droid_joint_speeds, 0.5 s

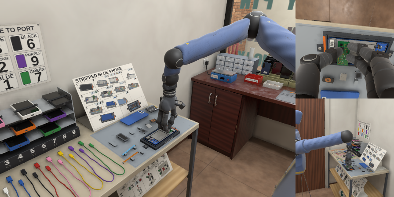R joints 112 30 -114 111 -71 13 71, 713 -103 51, 1 1 -100, -14 99 1, 9, tips 0 -16 177, 15 16 178, -15 14 179. Torso joints 570. Base. Camera 84 557 636, 69 -58 -42, -65 -76 -1

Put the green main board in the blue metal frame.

[-0.01, 0.01, -0.01, 0.00, 0.00, -0.01, -0.01, 1.00, 0.000, 0.000, 0.000, 0.000, 0.000, 0.000, 0.000, 0.000, 0.000, 0.000, 0.000, 0.000, 0.000]
